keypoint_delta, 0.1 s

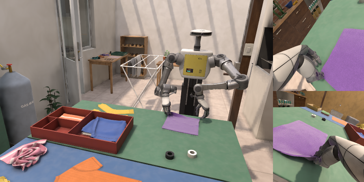R 306 765 1541, 23 97 -7, -30 0 -96, 0, tips 17 40 135, 26 54 136, 9 54 136, -11 51 132. L 551 740 1458, -17 97 18, -66 -25 71, 31, tips 15 -27 134, 25 -74 135, 6 -74 135, -12 -75 131. Base. Camera 1595, 1 34 94, 100 -2 0

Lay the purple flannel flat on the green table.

R505499499490502502490502502t505537482i493479490m497488493 L497485502515504502512500486t500500500i501501500m500500500r500500500 B500500500
